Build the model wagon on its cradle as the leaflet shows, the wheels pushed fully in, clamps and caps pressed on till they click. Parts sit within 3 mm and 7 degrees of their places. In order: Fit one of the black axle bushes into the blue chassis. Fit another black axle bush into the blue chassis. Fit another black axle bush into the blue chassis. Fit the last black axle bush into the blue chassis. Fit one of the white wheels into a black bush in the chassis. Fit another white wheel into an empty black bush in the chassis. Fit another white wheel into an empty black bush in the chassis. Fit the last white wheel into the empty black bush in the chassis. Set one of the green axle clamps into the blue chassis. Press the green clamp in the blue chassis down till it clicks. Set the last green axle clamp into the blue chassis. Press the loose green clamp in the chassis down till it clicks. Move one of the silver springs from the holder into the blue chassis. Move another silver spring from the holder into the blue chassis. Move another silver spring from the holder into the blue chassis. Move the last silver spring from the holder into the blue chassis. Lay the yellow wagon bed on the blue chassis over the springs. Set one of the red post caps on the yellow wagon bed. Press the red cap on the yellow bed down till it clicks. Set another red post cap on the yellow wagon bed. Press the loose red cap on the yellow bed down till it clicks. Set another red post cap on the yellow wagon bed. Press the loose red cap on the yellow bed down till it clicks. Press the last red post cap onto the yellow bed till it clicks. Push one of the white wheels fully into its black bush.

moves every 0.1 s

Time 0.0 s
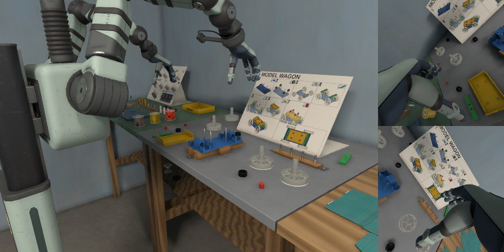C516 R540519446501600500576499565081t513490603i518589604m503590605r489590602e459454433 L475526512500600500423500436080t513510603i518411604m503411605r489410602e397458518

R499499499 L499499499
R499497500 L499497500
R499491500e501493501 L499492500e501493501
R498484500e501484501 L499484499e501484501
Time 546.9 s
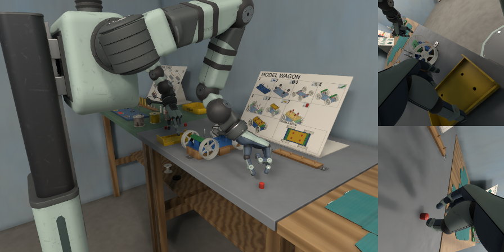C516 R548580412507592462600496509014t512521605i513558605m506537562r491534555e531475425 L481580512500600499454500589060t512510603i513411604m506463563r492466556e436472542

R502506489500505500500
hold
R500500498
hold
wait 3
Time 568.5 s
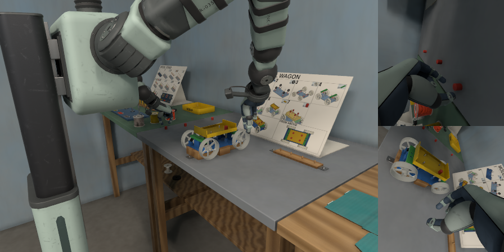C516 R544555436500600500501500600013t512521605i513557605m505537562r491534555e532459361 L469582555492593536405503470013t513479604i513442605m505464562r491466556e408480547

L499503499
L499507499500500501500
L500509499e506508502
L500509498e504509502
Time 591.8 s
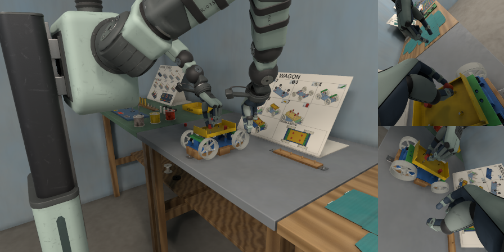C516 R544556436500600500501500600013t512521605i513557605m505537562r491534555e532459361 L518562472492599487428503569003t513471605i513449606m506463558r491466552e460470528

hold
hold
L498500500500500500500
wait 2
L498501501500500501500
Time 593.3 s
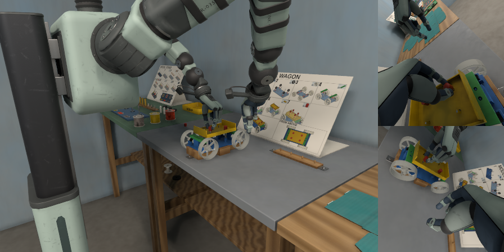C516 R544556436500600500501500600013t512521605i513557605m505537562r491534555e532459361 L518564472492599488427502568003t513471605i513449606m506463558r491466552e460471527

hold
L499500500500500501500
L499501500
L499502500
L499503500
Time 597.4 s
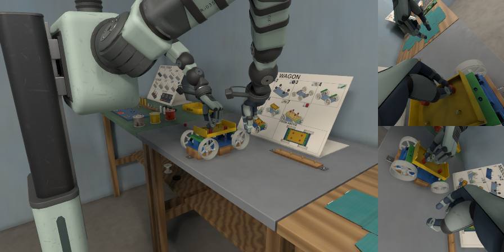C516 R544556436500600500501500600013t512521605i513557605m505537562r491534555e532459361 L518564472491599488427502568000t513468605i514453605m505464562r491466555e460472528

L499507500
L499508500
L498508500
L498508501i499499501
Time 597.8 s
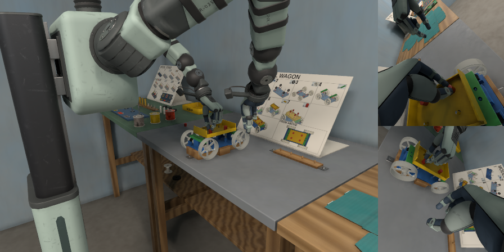C516 R543555436500600500501500600013t512521605i513557605m505537562r491534555e532459361 L518565472492599488427502568000t513469605i514454605m505464562r491466555e461473527

L498508500501500501500t499498500
L498508500
Lt499498499
Li499498500
L498507501i499497500
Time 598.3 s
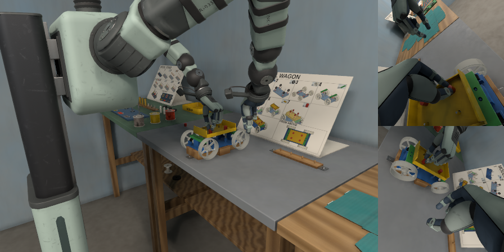C516 R543556436500600500501500600013t512521605i513557605m505537562r491534555e532459361 L518565472492599489427502568000t513470604i514454605m505464562r491466555e461473527

L498498501t499502500i499493500
L497489503500499500500t499506500i498488500
L494488513502494500500t499511500i498486499
L490494526505489500500t500508500i499493500
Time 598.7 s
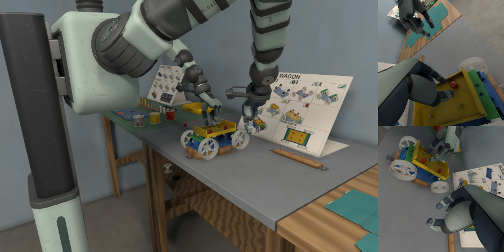C516 R544556436500600500501500600013t512521605i513557605m505537562r491534555e532459361 L517562476492599491423499563010t512476604i512442605m505464562r491466555e459469528

L486501535506485499500i500498500
L485504540507483499500
L485506543508483499500e479499513
L485507543508483499500
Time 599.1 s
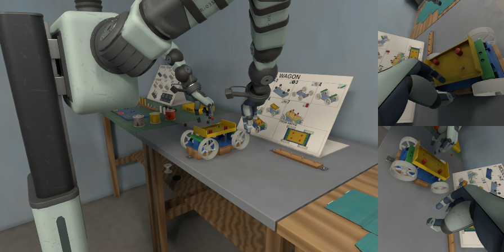C516 R544555436500600500501500600013t512521605i513557605m505537562r491534555e532459361 L512564495495600500409495542013t512479604i513442605m505464562r491466555e450467534

L485508542507482500500
L485508542508482500500
L485508542508483499500
L485508542508483499500
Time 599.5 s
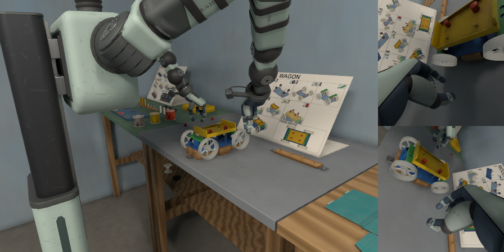C516 R544556436500600500501500600013t512521605i513557605m505537562r491534555e532459361 L507568514495599509401493516013t512479604i513442605m505464562r491466555e442467538

L486509542508483499500
L486509542508483500500e492507505
L486509542508483500500
L486510542508482499500
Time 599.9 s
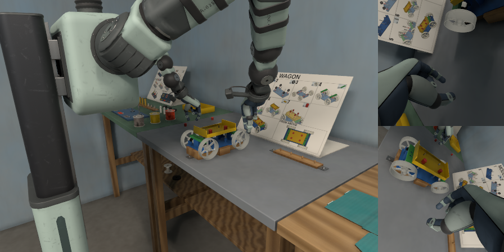C516 R544555436500600500501500600013t512521605i513557605m505537562r491534555e532459361 L502572533492598519401494488013t512479604i513442605m505464562r491466555e438469540

L486510542508482499500
L486510541508483500500
L486510542508483500500
L487511541508483499500
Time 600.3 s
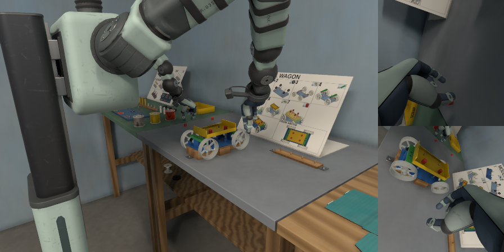C516 R544555436500600500501500600013t512521605i513557605m505537562r491534555e532459361 L496577552486595527407498462013t512479604i513442605m505464562r491466555e438473541

L488511536507485499500e504515503
L489510530506488499500
L492508522504491499500
L495506514503494500500
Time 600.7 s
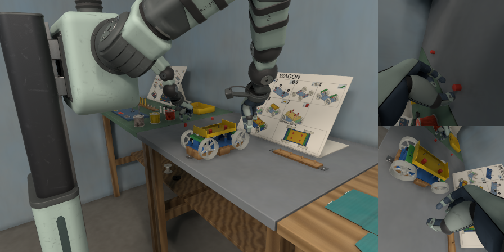C516 R544555436500600500501500600013t512521605i513557605m505537562r491534555e532459361 L493582565483593531415502447013t512479604i513442605m505464562r491466555e440478542

L498503506502497500500
hold
L499500500
hold
hold
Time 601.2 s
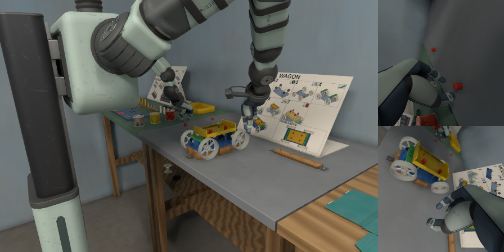C516 R544556436500600500501500600013t512521605i513557605m505537562r491534555e532459361 L493582566482593532416503446013t512479604i513442605m505464562r491466555e441479542

L499503498
L500507498
L500509499500501500500
L500509499
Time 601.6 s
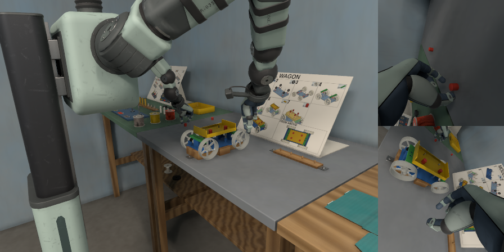C516 R544556436500600500501500600013t512521605i513557605m505537562r491534555e532459361 L493585566482593532416503446013t512479604i513442605m505464562r491466555e442481542

L499507499
L499503499500500500500
L499501500
hold
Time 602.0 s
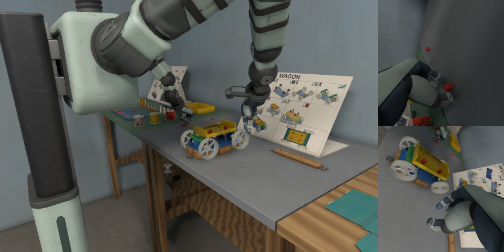C516 R544556436500600500501500600013t512521605i513557605m505537562r491534555e532459361 L493587566482593532416502446013t512479604i513442605m505464562r491466555e443483542

hold
Lt500498500i500502500
Lt500495500i500505500
L499499499
Lt500496500i500505500
Lt500496500i500505500
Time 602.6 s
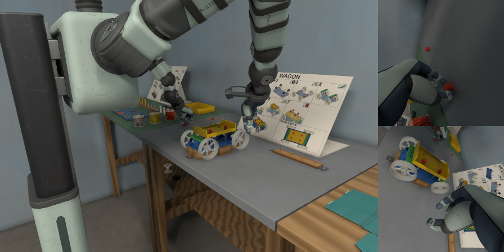C516 R544556436500600500501500600013t512521605i513557605m505537562r491534555e532459361 L493587565482593532416502446007t512475604i513446605m505464562r491466555e443483542

Lt500496500i500505500
Lt500496500i501505500
Lt500498499i500503499
Lt501496498i501505498m500500498r500500499
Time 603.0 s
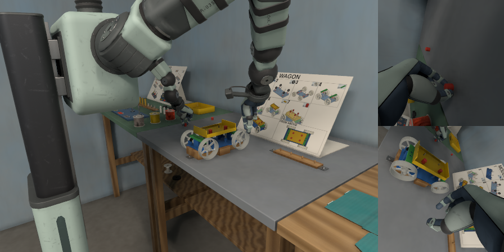C516 R544556436500600500501500600013t512521605i513557605m505537562r491534555e532459361 L493587565482593532416502446003t512473605i513449606m505464562r491466555e443483542

L499498499r500500498
L499496499t501494499i501505499m500500497
L500493500m500500497r500500498
L500490497
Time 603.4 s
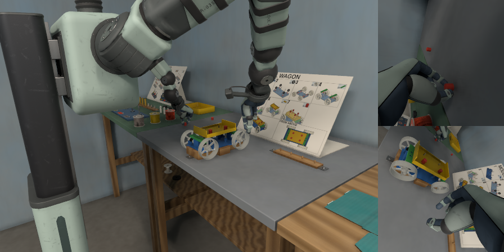C516 R544556436500600500501500600013t512521605i513557605m505537562r491534555e532459361 L493586565482593532416502446003t513473604i513450606m505464559r491466553e442482542

L503486485500505500500r500500498
L506482471500510500500
L509481459500514500500e501485496
L511481452500516500500e503486495
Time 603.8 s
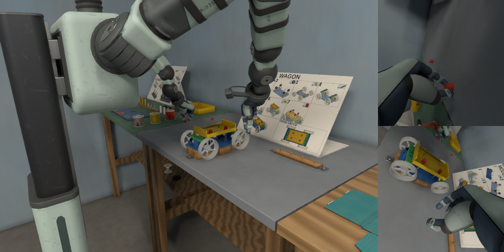C516 R544555436500600500501500600013t512521605i513557605m505537562r491534555e532459361 L495579554487593535409503458003t513472605i513450606m505464558r491466551e442475541

L512482450500517500500e507486493
L512483450500518500500e509487492
L512484449500518501500e512487490
L512485450500518500500
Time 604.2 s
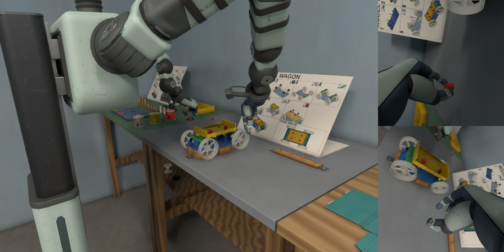C516 R544556436500600500501500600013t512521605i513557605m505537562r491534555e532459361 L501571532496593537401503484003t513472605i513450606m505464558r491466551e445469537

L512486450500518500500
L513485449499518500500
L512486449499517500500
L512487449500518500500
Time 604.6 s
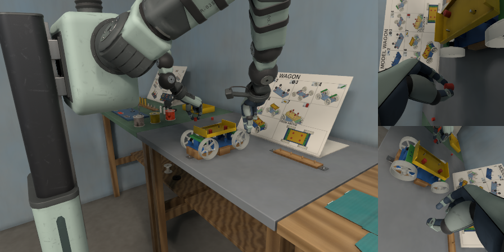C516 R544556436500600500501500600013t512521605i513557605m505537562r491534555e532459361 L506565509507593537401503511003t513472605i513450606m505464558r491466551e453464530

L512489449500518500500e520494483
L512491449500518500500e520497483
L510495455500516500500e518499484
L509498462500514500500e515502487
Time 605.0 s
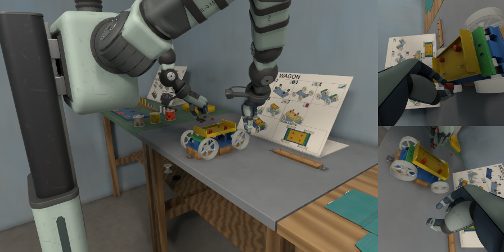C516 R544556436500600500501500600013t512521605i513557605m505537562r491534555e532459361 L510561488516593534407502537003t513472605i513450606m505464558r491466551e461461521

L506502473500510500500
L503506485500505500500
L500505494499502500500
hold
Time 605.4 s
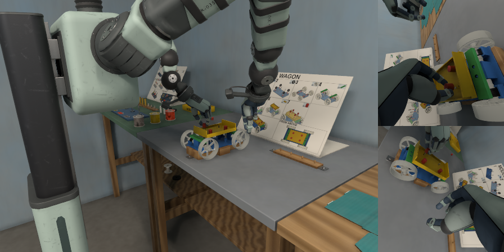C516 R544556436500600500501500600013t512521605i513557605m505537562r491534555e532459361 L512563480519593532411502546003t513472605i513450606m505464558r491466551e465464518

hold
hold
L498501501499500499500
L497503502498500499500
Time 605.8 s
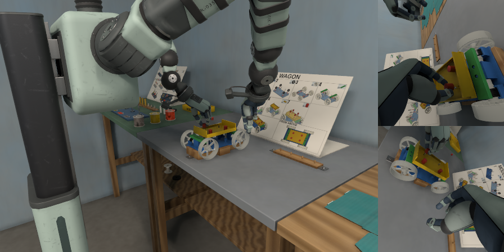C516 R544556436500600500501500600013t512521605i513557605m505537562r491534555e532459361 L512563480520593532411503546003t513472605i513450606m505464558r491466551e465464519

L497502502
hold
hold
hold
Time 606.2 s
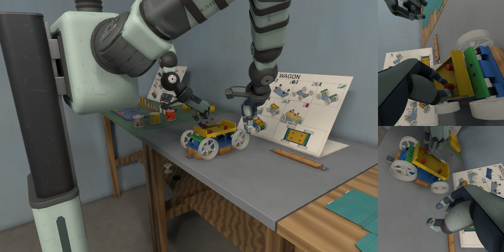C516 R544556436500600500501500600013t512521605i513557605m505537562r491534555e532459361 L512564480520593530411504546003t513472605i513450606m505464558r491466551e464465521

hold
hold
L499500500
L499500500499501500500
L499502500
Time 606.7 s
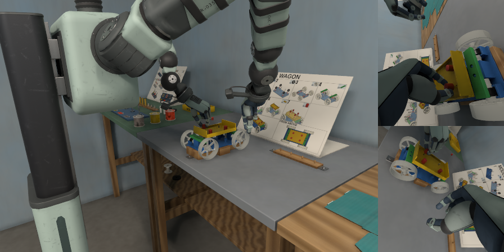C516 R544556436500600500501500600013t512521605i513557605m505537562r491534555e532459361 L512564480520593530412504547003t513472605i513450606m505464558r491466551e464465521

L499503500
L499503500
L499503500
L498503500
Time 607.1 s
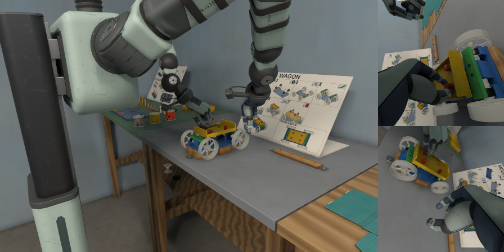C516 R544556436500600500501500600013t512521605i513557605m505537562r491534555e532459361 L512565480520593530412504547003t513472605i513450606m505464558r491466551e464467522

L498503500
hold
L499500500
hold
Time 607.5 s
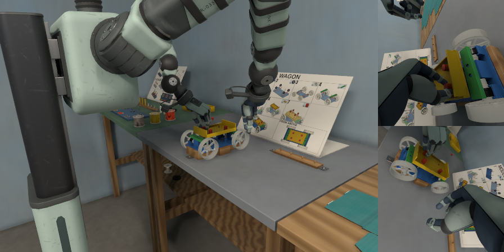C516 R544556436500600500501500600013t512521605i513557605m505537562r491534555e532459361 L512566480520593529412504547003t513472605i513450606m505464558r491466551e464468522

hold
Lt501497499i500503499
Lt501500500i500500501
Lt500501500i500499500
Lt500501500
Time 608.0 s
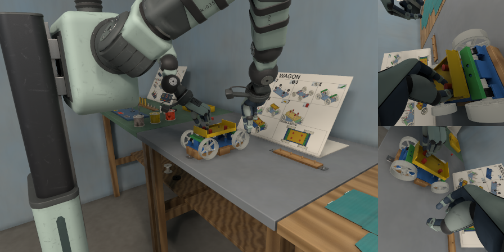C516 R544556436500600500501500600013t512521605i513557605m505537562r491534555e532459361 L512566480520593529412504547004t513473605i513449606m505464558r491466551e464468522

Lt500501500i500499499
Lt500501500i500498500
Lt500504500i500495500
hold
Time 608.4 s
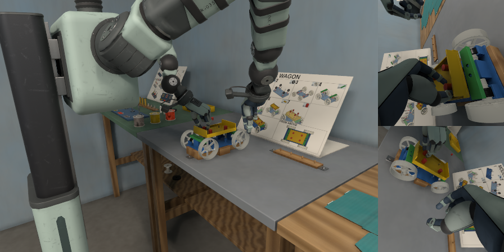C516 R544556436500600500501500600013t512521605i513557605m505537562r491534555e532459361 L512566480520593529412504547008t513476605i513446606m505464558r491466551e464468522

Lt500502500i499497500m500500502r500500502
Lr500500503
L499498500
L498495500m500500502
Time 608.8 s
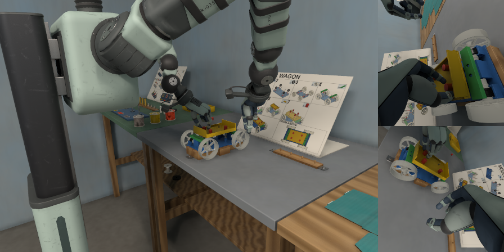C516 R544556436500600500501500600013t512521605i513557605m505537562r491534555e532459361 L512566480520593530412504547010t512477605i513444606m505464560r491466554e464468522

L498492500i500501500r500500501
L499491500
L499493500m500499501r500500501
hold
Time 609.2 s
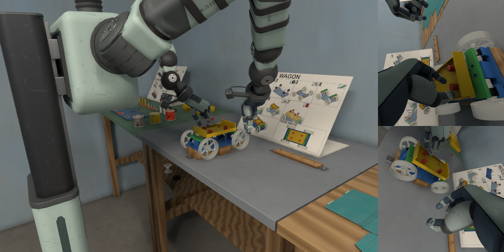C516 R544556436500600500501500600013t512521605i513557605m505537562r491534555e532459361 L512563480520593530412504547010t512477605i513444606m505464561r491466555e463465521

hold
Lm500500501
hold
Lt500495500i500506500
Lt500494500i501508500
Lt500494500
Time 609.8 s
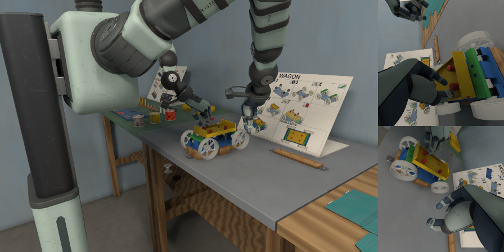C516 R544556436500600500501500600013t512521605i513557605m505537562r491534555e532459361 L512563480520593530412504547003t513473605i513450606m505463562r491466555e463465521

Lt500496500
Lt500493498i501509497m500500499
Lt500497500i500501500m500500499
Li500499500m500500501
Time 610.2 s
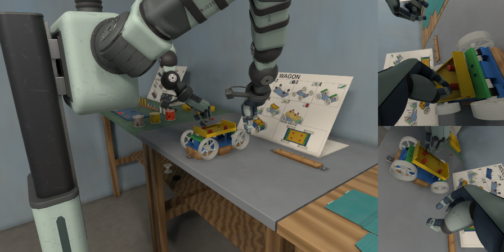C516 R544556436500600500501500600013t512521605i513557605m505537562r491534555e532459361 L512563480520593530412504547000t513468604i514455605m505463562r491466555e463465521

Lm500500501
L499501500
L499504500
L498507500
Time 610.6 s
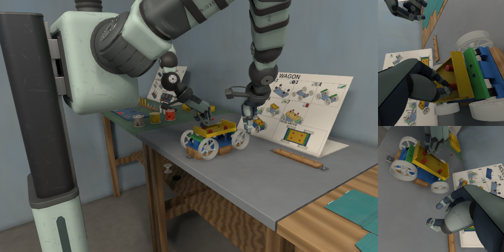C516 R544556436500600500501500600013t512521605i513557605m505537562r491534555e532459361 L512564480520593529412504547000t512468605i514453606m505463563r491466555e464465521

L498507500
L498507500
L499507501i500501500
L499508501t503500500
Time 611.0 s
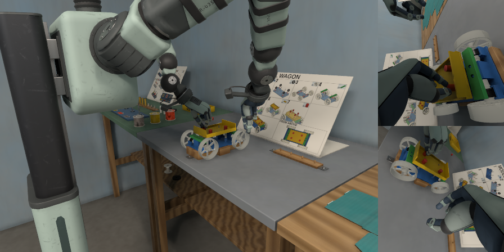C516 R543555436500600500501500600013t512521605i513557605m505537562r491534555e532459361 L512565480521593530412505547000t510468605i513453606m505463563r491466555e464467522

hold
Lt504500500
Lt505500500
Lt505499500
L498501501t505503500i499497500
L498492501t506507499i499492499
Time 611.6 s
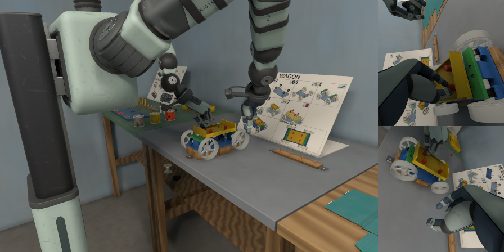C516 R544556436500600500501500600013t512521605i513557605m505537562r491534555e532459362 L512565480520593530412504547000t512469604i513453606m505463563r491466555e464466521

L499488509500498500500t505512499i499487499
L501491525500494500500t500510500i499490500e483496514
L502498539500492500500t497505501i499495501
L503503548500490500500i500500501
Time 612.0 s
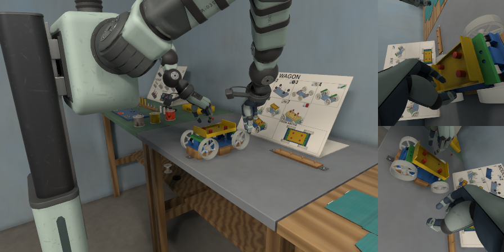C516 R544555436500600500501500600013t512521605i513557605m505537562r491534555e532459361 L513562490517593531408504540015t515480604i512441605m505463563r491466555e458465526

L504506551500489500500t498499500i500501500
L506507552500489500500t499499500
L506507552500490500500
L505508552501490500500
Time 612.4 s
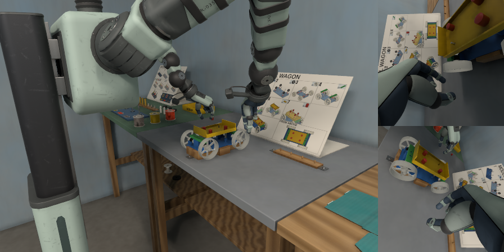C516 R544556436500600500501500600013t512521605i513557605m505537562r491534555e532459361 L517565513512594533403503525014t513479604i513442605m505463563r491466555e450468534

L504509552501489499500e490514511
L504509551500489499500e492513509
L505508551500489500500e497513506
L506508551501489500500e501514504
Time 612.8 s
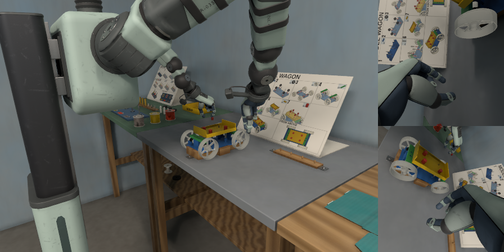C516 R544555436500600500501500600013t512521605i513557605m505537562r491534555e532459361 L520570535506594535400503508013t513479604i513442605m505463563r491466555e447473538

L506509551501490500500e503515503
L505509551501490500500e505517502
L505509551501489500500
L505509551501489500500
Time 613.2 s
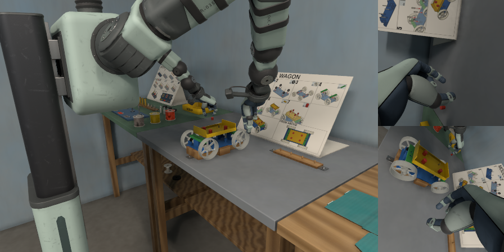C516 R544556436500600500501500600013t512521605i513557605m505537562r491534555e532459361 L524574559499593536400502491013t513479604i513442605m505463563r491466555e448480538

L506509550501490499500
L506510550501490499500
L506510547500490500500
L506509541500492500500
